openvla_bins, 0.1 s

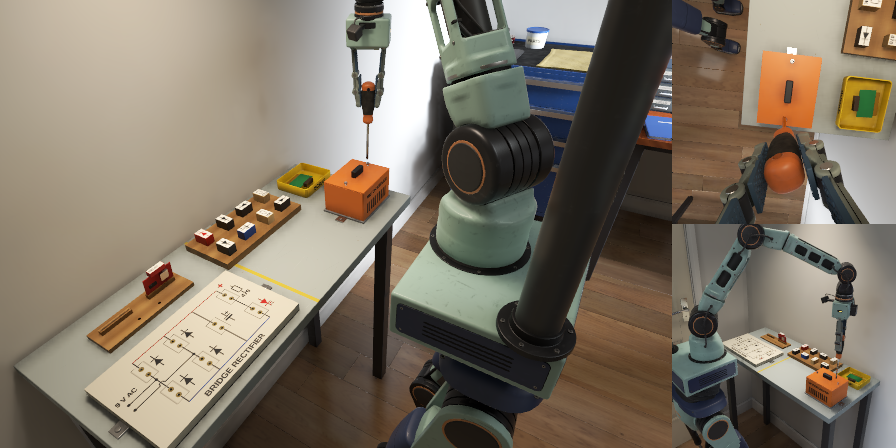R 78 -308 1051, 3 80 60, -98 -8 16, 32. Base. Camera 655, -4 -81 -59

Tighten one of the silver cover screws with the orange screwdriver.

128 128 128 128 128 128 41 128 128 128
